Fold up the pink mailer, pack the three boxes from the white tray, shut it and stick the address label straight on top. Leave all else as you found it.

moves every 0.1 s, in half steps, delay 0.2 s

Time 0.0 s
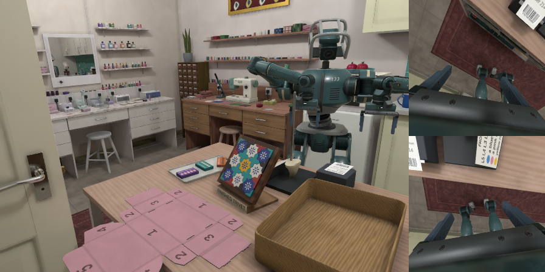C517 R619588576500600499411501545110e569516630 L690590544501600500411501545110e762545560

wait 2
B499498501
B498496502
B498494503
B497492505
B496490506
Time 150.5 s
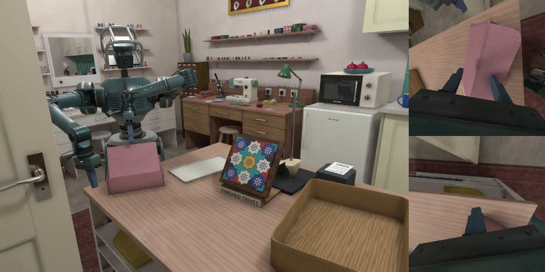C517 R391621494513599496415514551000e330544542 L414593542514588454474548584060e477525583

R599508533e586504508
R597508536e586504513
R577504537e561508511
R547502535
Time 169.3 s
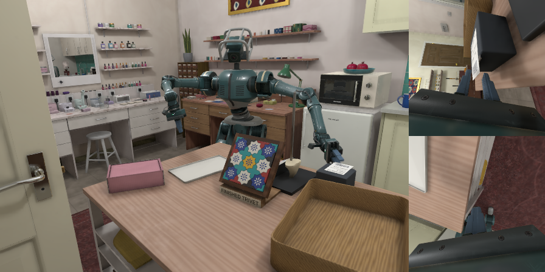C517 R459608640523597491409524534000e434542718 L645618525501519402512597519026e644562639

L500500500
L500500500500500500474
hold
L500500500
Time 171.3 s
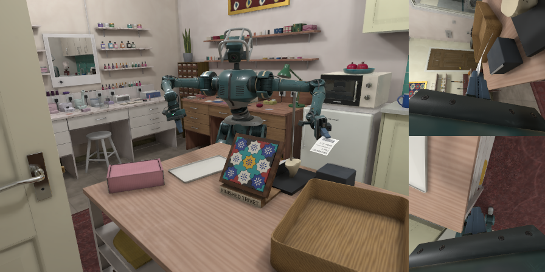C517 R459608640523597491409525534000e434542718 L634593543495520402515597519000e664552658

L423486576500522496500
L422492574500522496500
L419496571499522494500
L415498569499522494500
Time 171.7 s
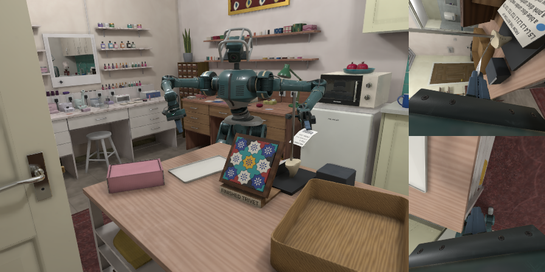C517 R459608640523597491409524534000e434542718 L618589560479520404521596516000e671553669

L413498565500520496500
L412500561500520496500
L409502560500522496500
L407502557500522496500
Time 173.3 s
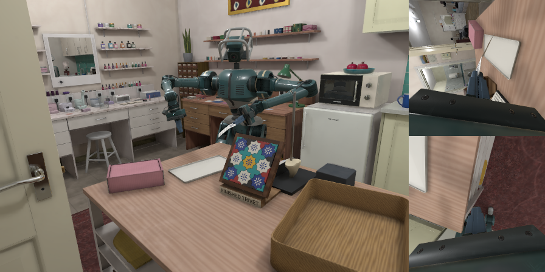C517 R459608640523597491409524534000e434541718 L531591610428528436541591494000e640550635

L401506544499520494500
L401504544499520494500
L406506544502520495500
L428504534501516497500e428490487
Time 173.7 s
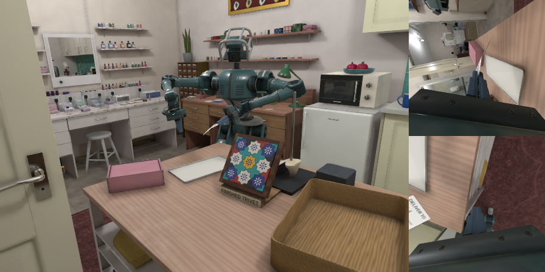C517 R459608640523597491409524534000e434541718 L511592618421531447543589488000e624549628

L453502522501512497500e455494494
L478500510e479498499
Le497498499
L500500500
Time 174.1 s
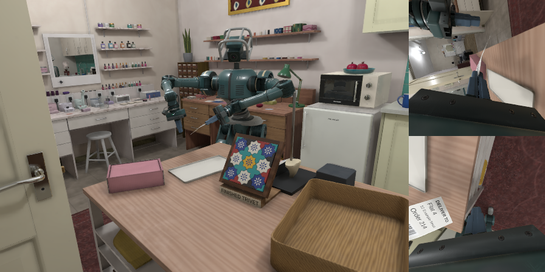C517 R459608640523597491409524534000e434541718 L497593625417534456544588484000e609548624

hold
hold
hold
B500499501
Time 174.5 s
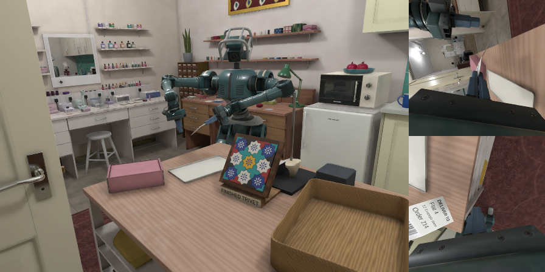C517 R459608640523597491409524534000e434541718 L497593625417534456544588484000e608548624

B501496504
B501492508
B502488512
B503485516
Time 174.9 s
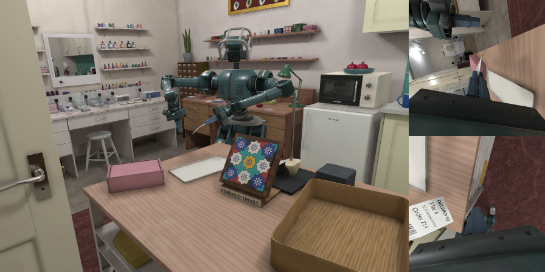C517 R459608639523597491409524533000e433541717 L497593625417534455544588484000e608548625

B503481520
B504478523
B505474527
B505472530
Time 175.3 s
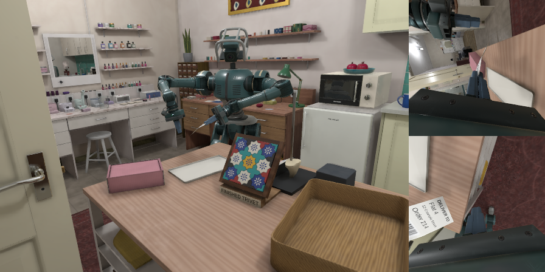C517 R457608637523597493407524528000e429541714 L496593624420534451545588487000e607548629

B505470532
B506467534
B507465536
B507464538
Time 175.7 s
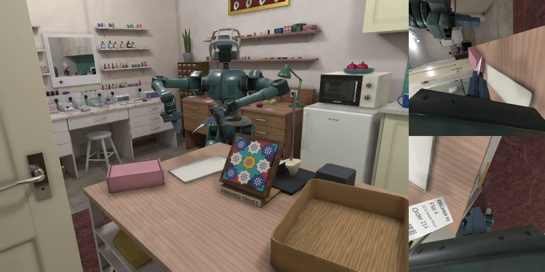C517 R455608631524597495405524518000e417541704 L495593623426533442546588492000e604548641

B507464539
B507463539
B507463539
B507463539
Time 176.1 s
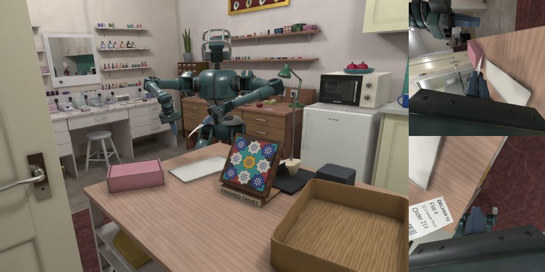C517 R453608624524597498403524507000e406541692 L493593621433534434547588497000e600548652

B507464538
B506465537
B506467535
B506469533
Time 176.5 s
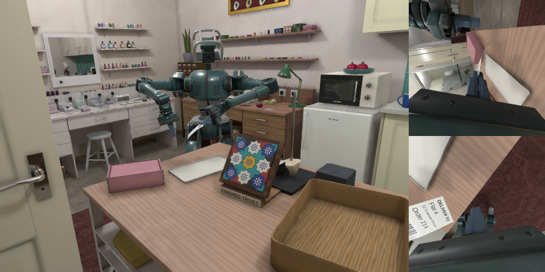C517 R451608619524597501403524497000e399541682 L492593619440534427547588502000e596548660

B506471530
B505474528
B504477525
B503480521
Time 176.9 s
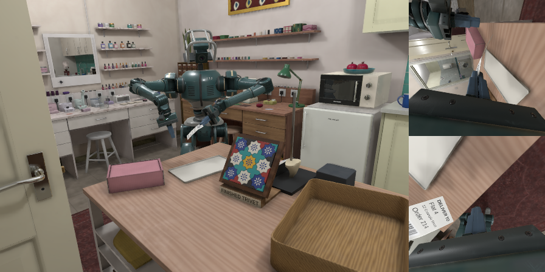C517 R451608613524597503404524487000e393541671 L491593618448534422547588507000e590548669

B503483517
B502487513
B501491510
B501495506
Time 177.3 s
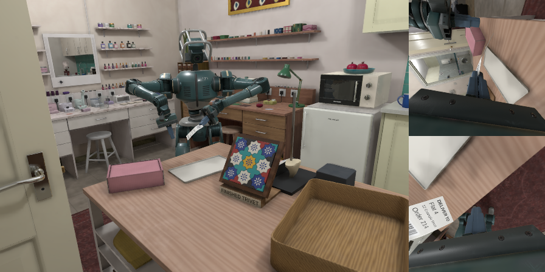C517 R451608609524597505405524481000e389541663 L491593617453534418546588510000e586548674

hold
B502498500
B505494500
B509489501
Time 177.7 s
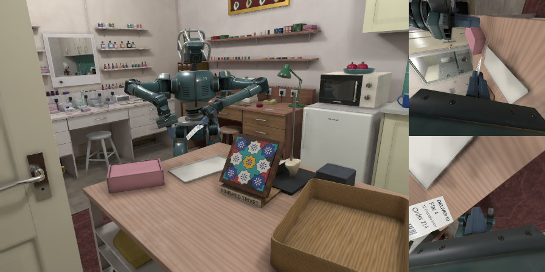C517 R451608608524597505405524480000e388541660 L491593616454534418546588510000e584548676

B512485501
B515482502
B517480502
B520477502
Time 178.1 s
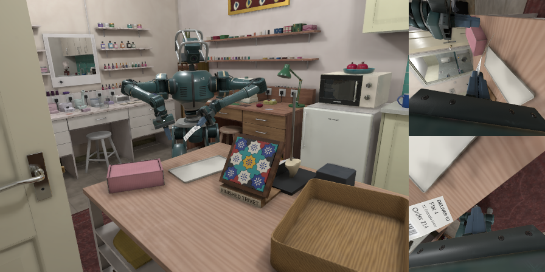C517 R445608603524597505405524479000e382541654 L486593611454534418546588510000e579548671

B523473503
B525471503
B526469503
B528467503
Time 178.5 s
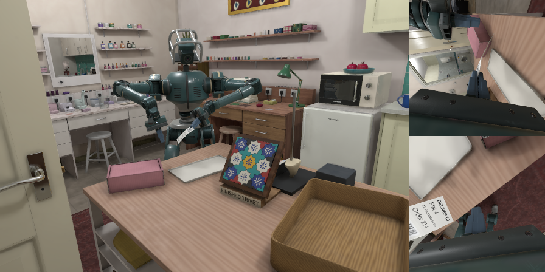C517 R436608592524597505405524478000e372541643 L476593600455534417546588511000e569548661

B529465504
B530464504
B531463503
B532463503
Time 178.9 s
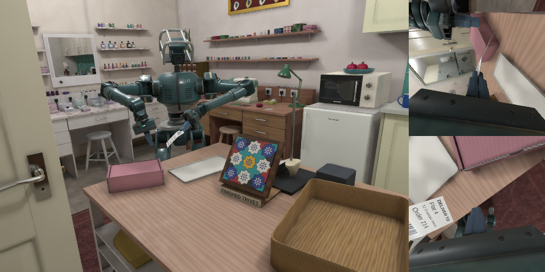C517 R425608579524597505406524478000e362541632 L465593588456534417546588511000e559548651

B533462504
B532462504
B531463504
B530464504
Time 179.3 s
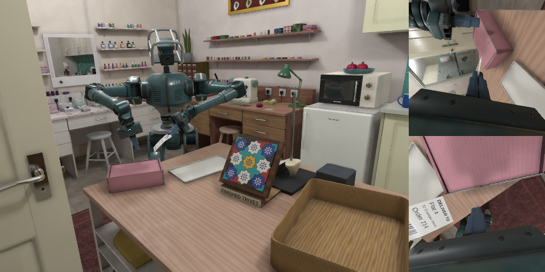C517 R409608561524597506406524476000e344541611 L449593571457534416546588512000e540548633

B529466503
B528468503
B527469503
B525471503
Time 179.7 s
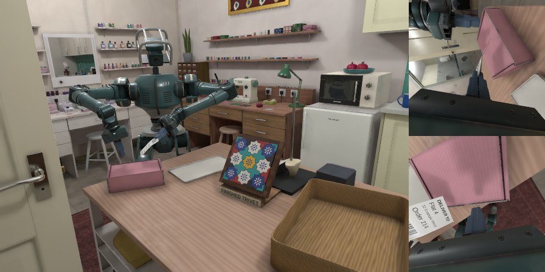C517 R398608548524597506406525476000e334541599 L438593558458534416546588512000e530548623

B522474503
B519477502
B517480502
B514483502
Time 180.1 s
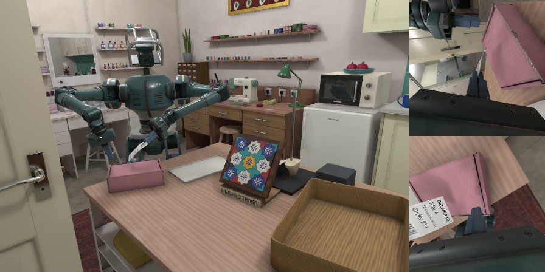C517 R388608536524597506406525475000e323541586 L428593546458534415545588513000e519548612

B511486501
B509490501
B506494501
hold
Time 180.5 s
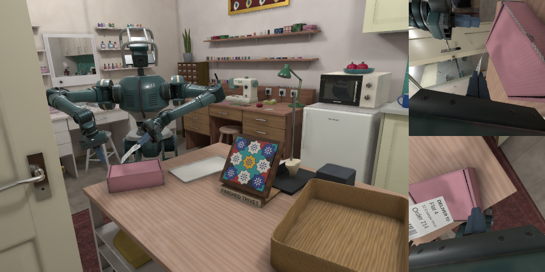C517 R382608529524597506407525474000e317541578 L422593540459534415545588513000e512548605

hold
hold
hold
hold
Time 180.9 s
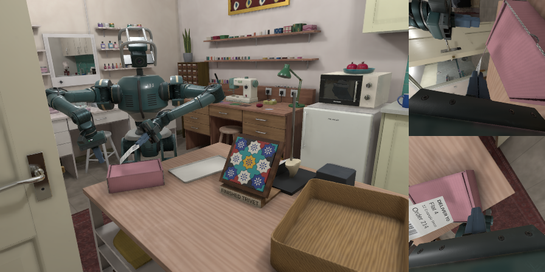C517 R382608528524597506407524474000e316541577 L421593539459534415545588513000e511548603

R531500505 L507522501
R562502511 L512546501
R574506512 L516554501500498500500
R571508511 L516552501
R568516512 L517552503
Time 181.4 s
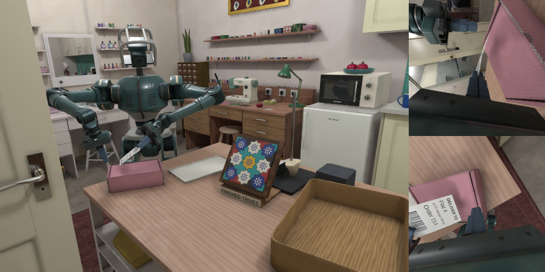C517 R388608529524597506407524474000e320541575 L422598539459534415545588513000e512552604

R562524511 L518550505e507528510
R547526507 L515538504
R527522505500502500500 L508524503
R511512504 L503510501
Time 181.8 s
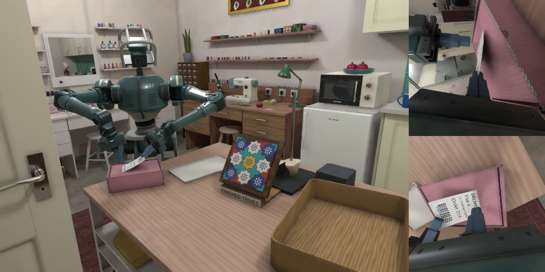C517 R403612532523597507407524474000e331544572 L426609539460534415545588513000e513559606

hold
hold
L500500500
hold
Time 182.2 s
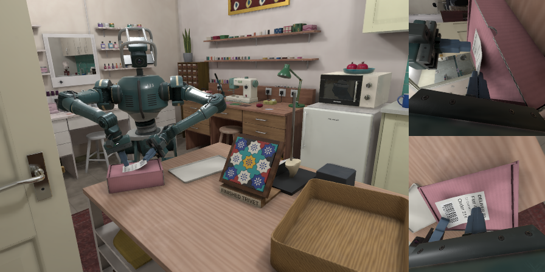C517 R407615533523597506406524475000e334545571 L427613540460534415545588513000e513561607

hold
R500498500
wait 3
R500510500
R501520502
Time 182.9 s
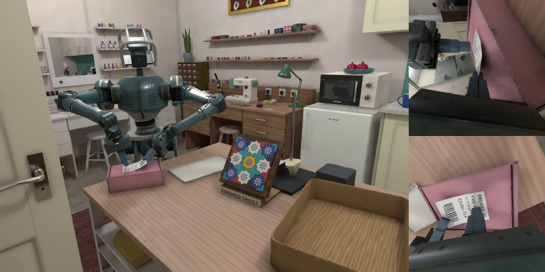C517 R407614533524597506406524475000e334545571 L427613540460534415545588513000e513561607

R501524502e504502500
R501520502e504500500
R500510500e502504499
R500510500
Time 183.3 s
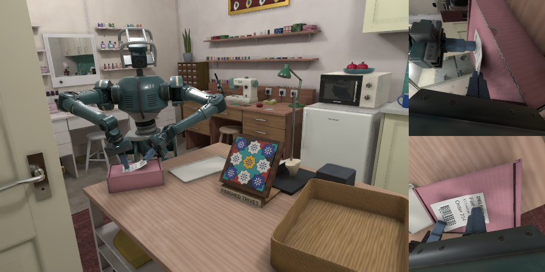C517 R407618533524597506406525475000e334546571 L427613540460534415545588513000e513561607

hold
hold
L500502500501500502514
hold
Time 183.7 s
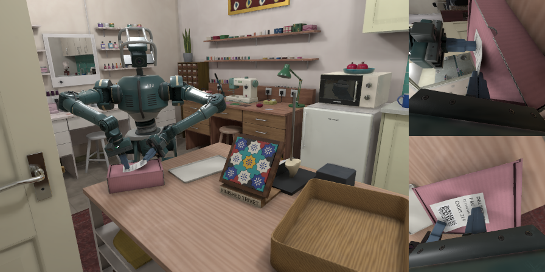C517 R407618533524597506406524475000e335546571 L427612540460533415546588513000e513561607

hold
hold
hold
hold
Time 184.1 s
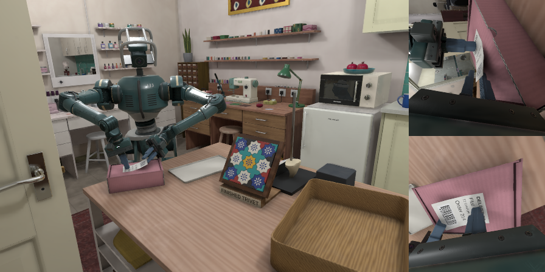C517 R407618533524597506406524475000e335546571 L427613540460533415545588513014e513562607

L504498503
L513490523
L525482544
L546478542
R500506500 L567478530
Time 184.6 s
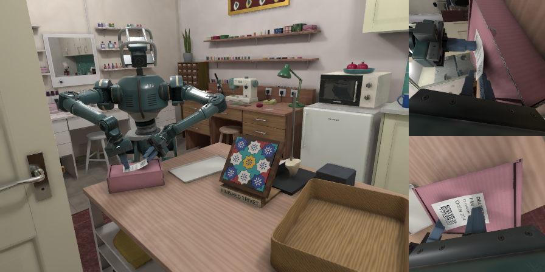C517 R408618533524597506406525475000e335546571 L429612542460533415545588513014e515561609

R505496502 L574478525e553472575
R513488505 L574478525499500498536e551468580
R520490506 L574478527
R523500507 L572478526
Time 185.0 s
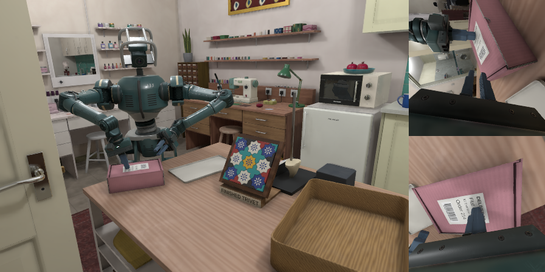C517 R408618533523597506406524475000e335546571 L442607550460533415545588513014e526556623

R515512504 L555484518
R503518501 L536490512
L518496505
R500508500
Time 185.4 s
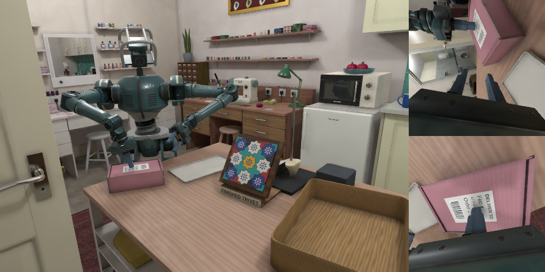C517 R412618534523597506406524475000e338546570 L456602556460533415545588513046e534553641

R505498502
R511488506 L499500498
R520490506
R520500506
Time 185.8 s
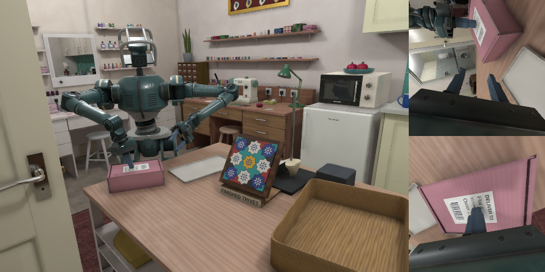C517 R413618534524597506406524475000e339546570 L459601556460533415545588513050e535552644

R512512503
R504516500
R500512500
R501508502
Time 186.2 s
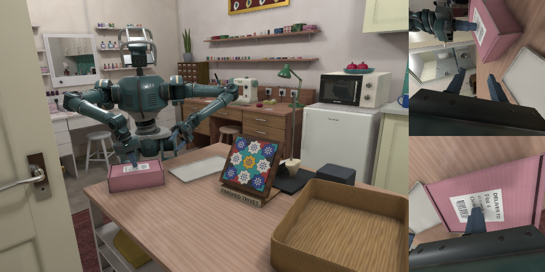C517 R416618535523597506406524475000e341546570 L459601556460533415545588513050e535552644

R505496502
R513488505
R520490506
R520500506
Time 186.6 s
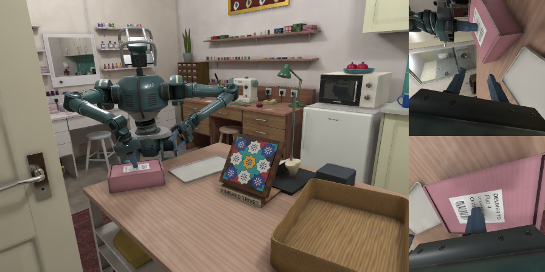C517 R417618535523597506406524475000e342546570 L459601556460533415545588513050e535552644

R512512503
R504516500
R500512500
R500508500
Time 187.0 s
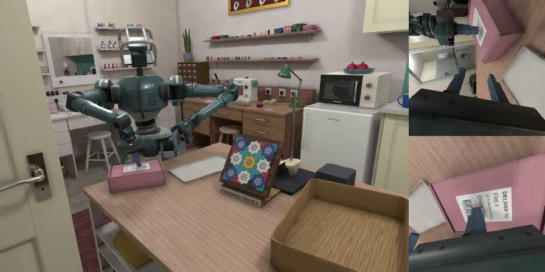C517 R421618537523597507406524475000e345547570 L459601556460533415545588513050e535552644

R505496502
R512488503
R520490506
R520500506
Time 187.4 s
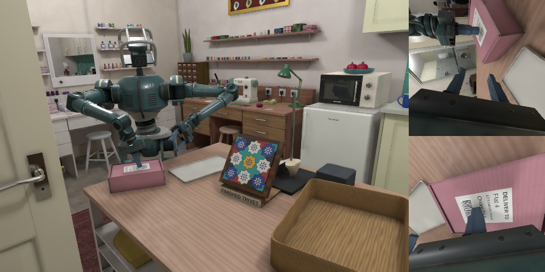C517 R421618537523597506406524475000e345547570 L459601556460533415545588513050e535552644

R512512503
R504516500
R500512500
R501508502
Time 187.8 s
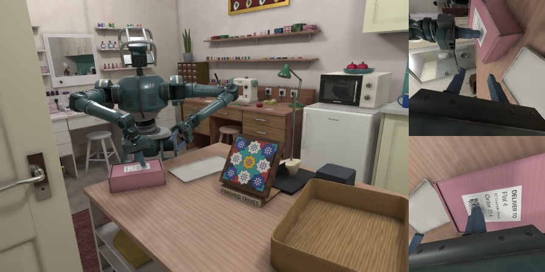C517 R425618538524597506406524475000e348547570 L459601556460533415545588513050e535552644

R506498504
R515488504
R522490505
R520498506
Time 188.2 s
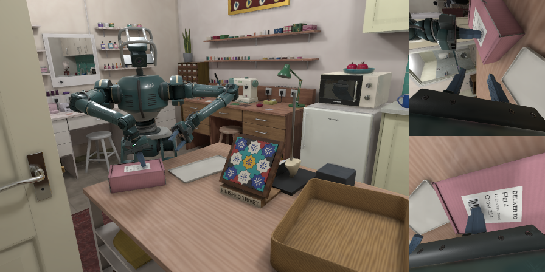C517 R426618538523597506406524475000e350547570 L459601556460533415545588513050e535552644

R513512505
R504518500
hold
R498510501
